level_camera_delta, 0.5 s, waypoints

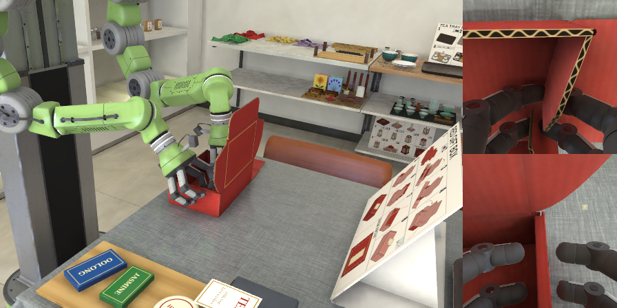R -31 507 835, 65 68 -32, -44 0 -90, 24, tips 19 -19 129, 18 21 129, -18 22 129, -18 -19 128. L 24 531 1018, 17 98 -8, 45 0 89, 0, tips 20 11 145, 18 -2 141, -18 -9 144, -18 6 143. Base. Camera 551, 3 42 91, 100 -6 0

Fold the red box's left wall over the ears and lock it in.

R470440535536558512505t500497501i500503501m500502501r500496503 L498513503501500502500t501482491i500520488m500517492r500484492 B500500500
